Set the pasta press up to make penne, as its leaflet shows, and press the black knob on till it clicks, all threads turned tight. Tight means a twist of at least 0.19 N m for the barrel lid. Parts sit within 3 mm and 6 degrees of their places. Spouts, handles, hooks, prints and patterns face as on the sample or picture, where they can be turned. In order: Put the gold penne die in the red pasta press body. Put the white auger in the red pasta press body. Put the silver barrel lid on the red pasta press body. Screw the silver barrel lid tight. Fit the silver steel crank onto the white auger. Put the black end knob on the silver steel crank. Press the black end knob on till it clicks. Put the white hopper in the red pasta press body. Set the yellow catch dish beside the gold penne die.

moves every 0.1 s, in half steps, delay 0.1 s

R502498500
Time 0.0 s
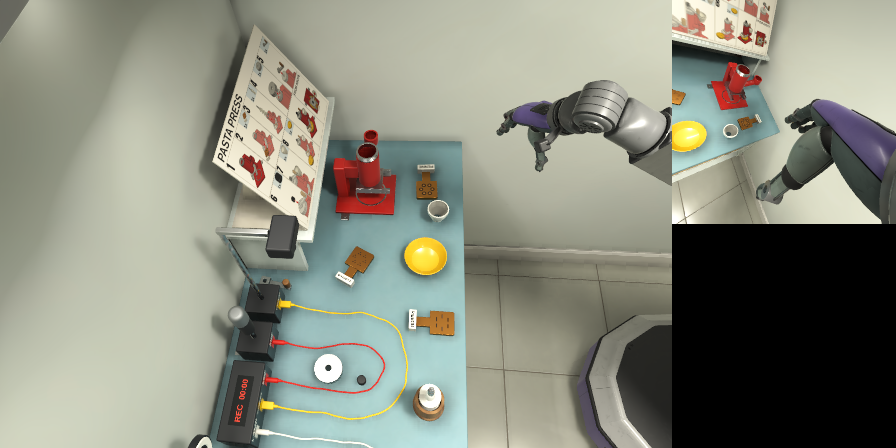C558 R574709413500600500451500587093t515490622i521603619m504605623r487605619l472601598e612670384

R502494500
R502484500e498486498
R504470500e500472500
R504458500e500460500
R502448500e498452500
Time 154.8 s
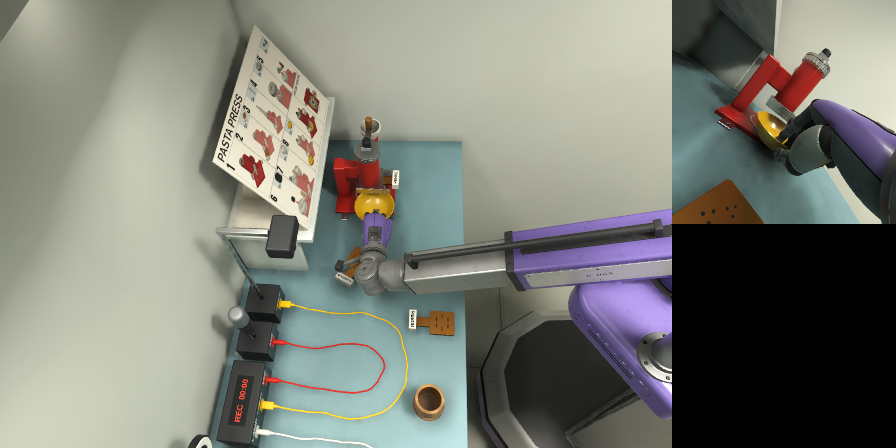C558 R494796426506579561510439579000t514541621i523554621m506555622r492529564l483531557e515762369

R495502549502500502500
R495500549
R497500547
R498498536
R499500526
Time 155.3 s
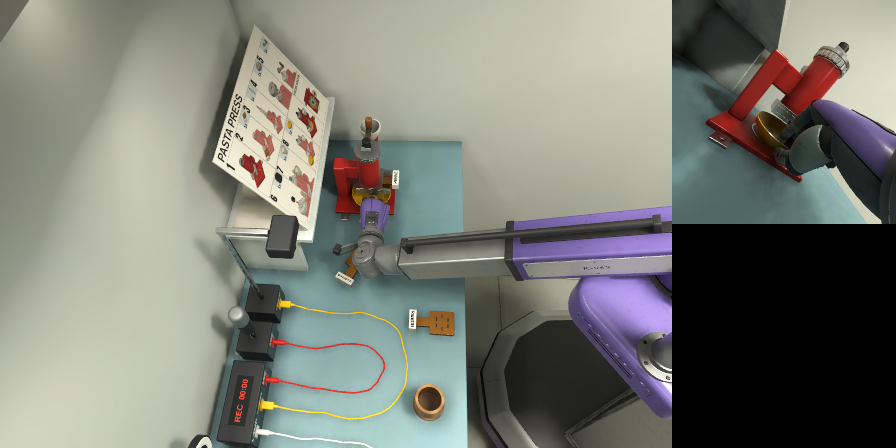C558 R492797439505579561510438578000t514541621i523554621m506555622r492529564l483531557e514764380

R500502516
R499504510
R501500506
hold
hold
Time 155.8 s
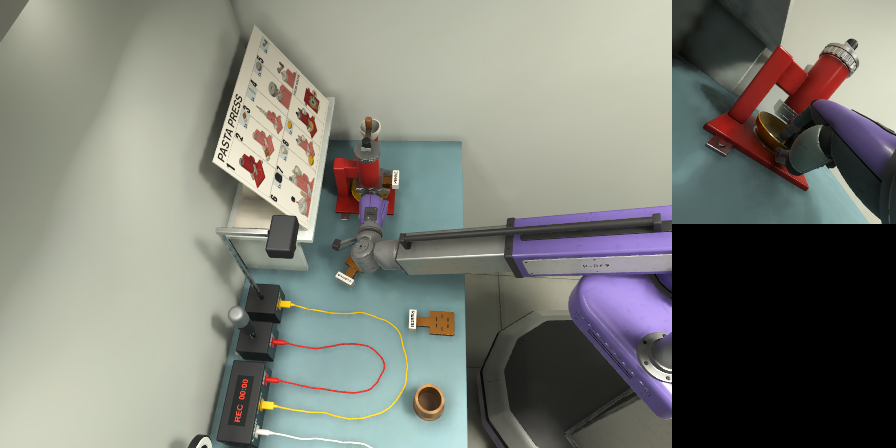C558 R492797442505578562510438578000t514540621i523554621m506554622r492529564l483531557e513765384

R502500502t501510497i499495499m500495498r500500499
Rt500501500i500501500m500501500r500500499l500500499
R502500502504500500500t500499500r499500500l499500500
R502500502508500499500r499500500l500500501
R502500500510500499500t500499499i500501499m500501499r500500501l501500501
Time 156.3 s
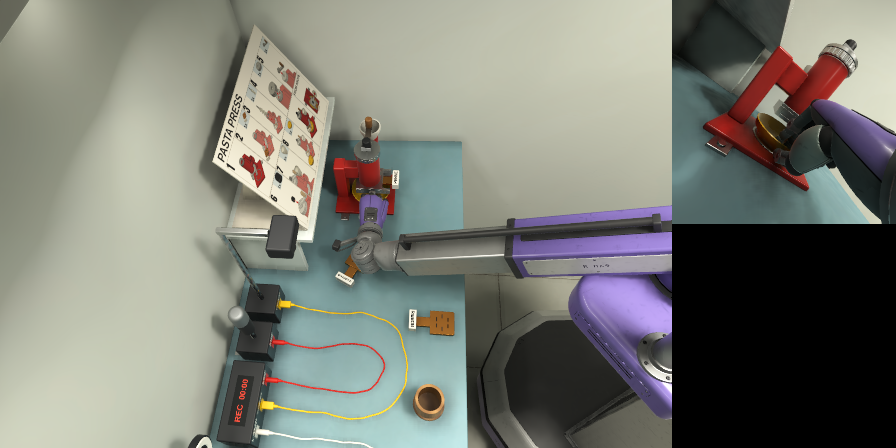C558 R492798442505577564510436576003t514538622i524556622m506555623r492529564l482531556e513766383

R502500500512500499500m500502500r501500500l501500500
R502500500t500498499i500503499m500503499
Rt500498500m500504500r500500499
hold
Ri501500500
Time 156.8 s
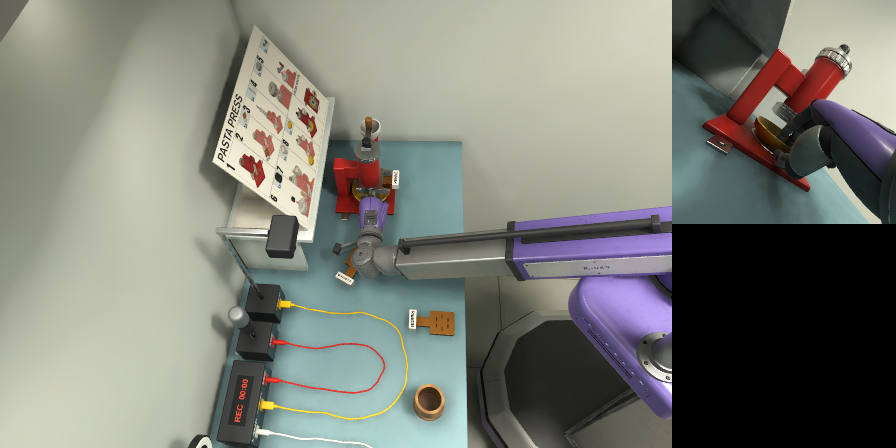C558 R492798442506573568509431572007t514536621i524559621m506557621r493529564l483531556e512769382

Ri500498500m500504501
R502494500i500497500
R502490498i499497500
R501482494i500497500m500503502
R501476492
R502472486i500499500
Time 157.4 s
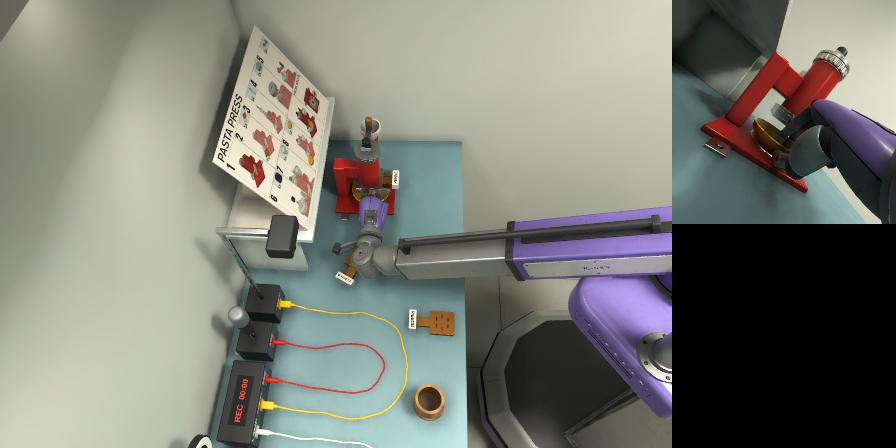C558 R492796441506573568510431572008t514536621i524556621m506560622r493529564l483531556e512768382

R502470478t500498500i500503501m500501500r499500503l500500502
R503470475i500505501r499501509l500500509
R504474477t501498500l500500507
R502484486i500503501l500501509
Rt501499501i500502501m501500500r500501503
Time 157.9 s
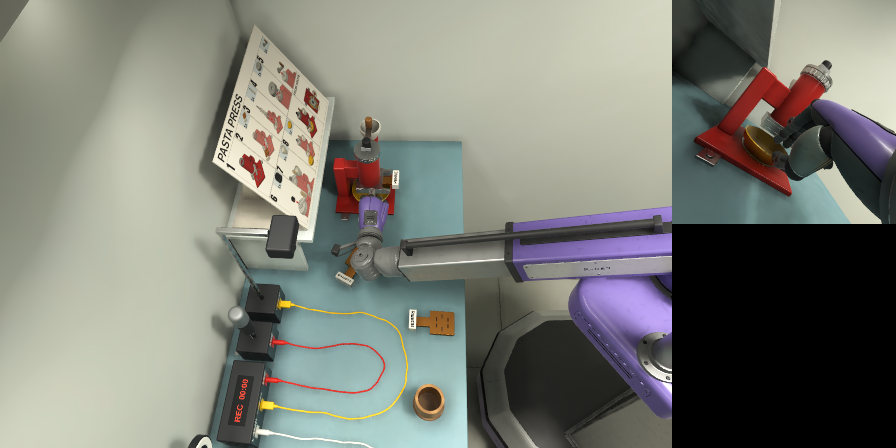C558 R492789436506573568509431572012t514534621i524559622m506562623r492529572l483531563e513761377

Ri500502501r500501503l500501505
Rr500501503
R502496500t500499500i500502500m500502500
R503490492t500496500i500505500m500505500r499501501l500501502
R504480481t500492500i500508500m500508500l500501502
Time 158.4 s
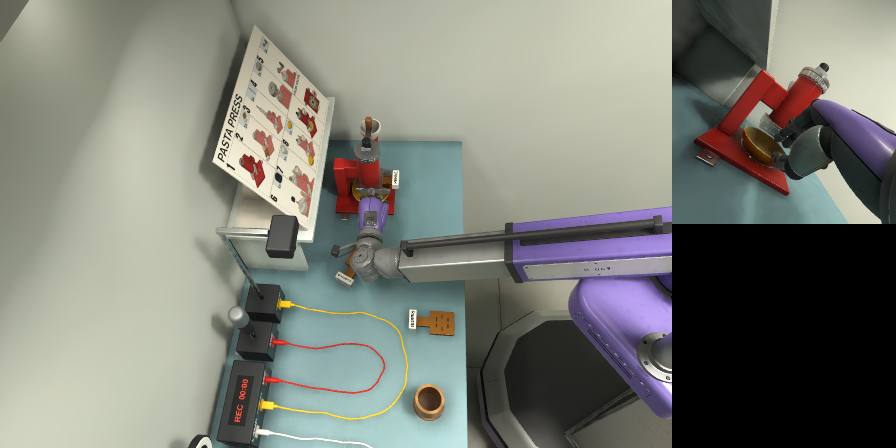C558 R492788435506573568509431572014t515533622i524562623m507562623r492531577l482532569e513761377

R505466469t500490500i500510500m500510500
R506454461t500489500i500511500m500511500
R507450455t500488500i500511500m500511500
R507454457t500488500i500511500m500511500
R507464467t500491500i500509500m500508500
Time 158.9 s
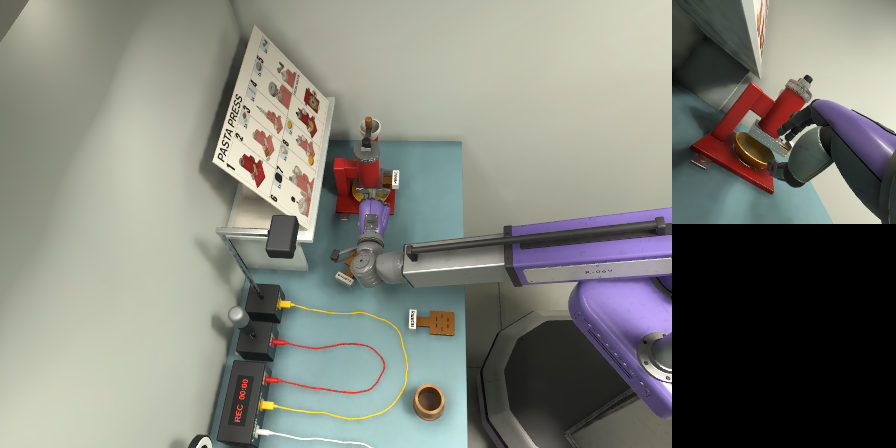C558 R493780427506573568509432572043t515519622i524576623m507577623r491532578l482532570e515753369

R504474477
hold
R502496498
hold
hold
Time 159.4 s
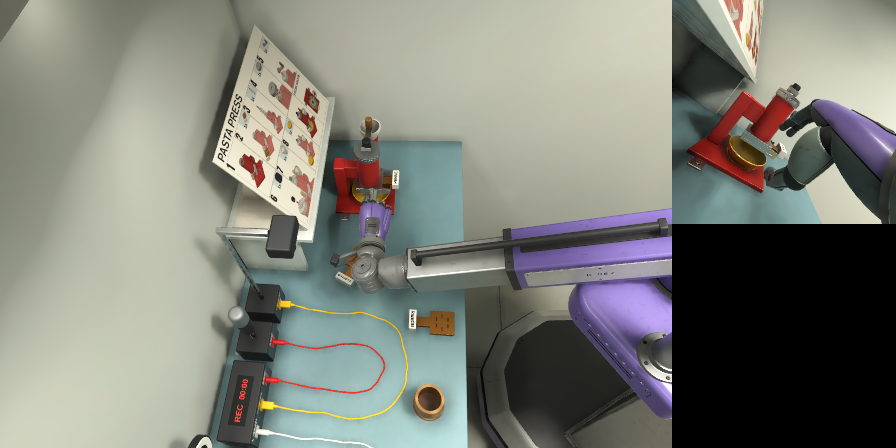C558 R494774422506573568509432572060t515510622i524585623m507585623r491532578l482532570e516748365

hold
hold
hold
hold
hold
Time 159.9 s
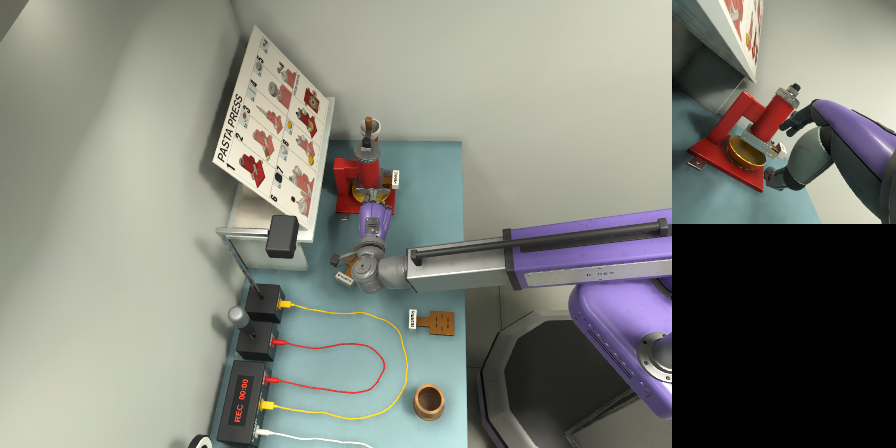C558 R494774422506573568509431572060t515510622i524585623m507585623r491532578l482532570e516748365

hold
hold
hold
hold
hold
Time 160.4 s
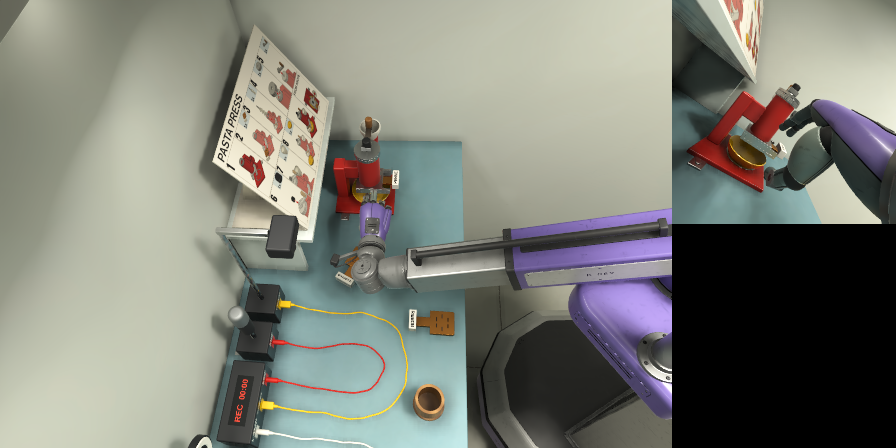C558 R494774422506573568509431572060t515510622i524585623m507585623r491532578l482532570e516748365

done
